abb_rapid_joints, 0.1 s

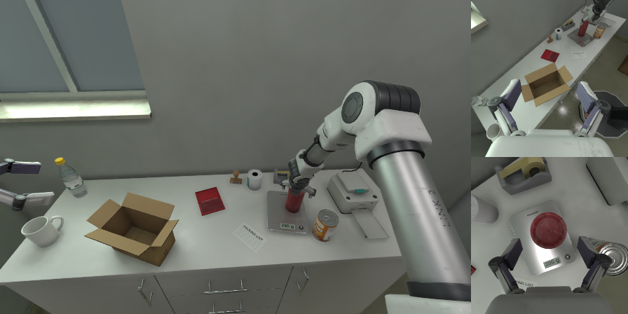R joints 121 17 96 -98 -20 119, 630 -424 143, 35 -31 -89, -67 -74 0, 96. L joints 166 38 113 28 -33 76, 548 278 457, 46 -68 -57, -87 -48 -12, 96. Torso joints 737. Camera 138 -22 764, 76 -22 -61, -27 -96 0
T_ROB_R: MoveAbsJ [121.1,17.0,96.5,-97.5,-20.3,118.7], vmax, fine, tool0;
T_ROB_R: g_MoveTo 96.0;
T_ROB_L: MoveAbsJ [165.9,38.3,112.7,27.9,-33.2,76.4], vmax, fine, tool0;
T_ROB_L: g_MoveTo 96.0;
Set_torso [737.5];

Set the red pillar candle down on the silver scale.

T_ROB_R: MoveAbsJ [115.3,17.2,90.5,-97.3,-18.7,118.4], vmax, fine, tool0;
